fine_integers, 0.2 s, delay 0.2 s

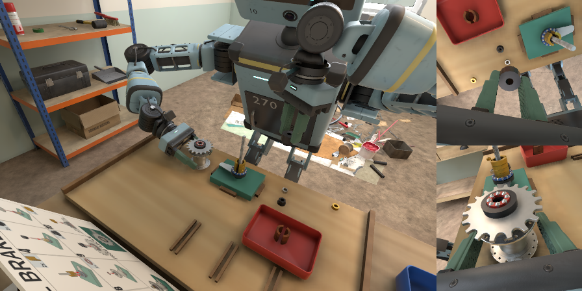R 417 -116 45, -3 94 -34, 100 3 0, 74. L 418 120 229, -2 1 -100, -54 -84 0, 28. Base. Camera 874 201 495, -70 -40 -59, -53 84 6
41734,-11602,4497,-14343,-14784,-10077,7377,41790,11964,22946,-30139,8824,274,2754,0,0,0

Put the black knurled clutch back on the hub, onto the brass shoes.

41772,-11669,4498,-14349,-14787,-10090,7376,41583,4159,27117,-30726,6331,188,35,0,9,1
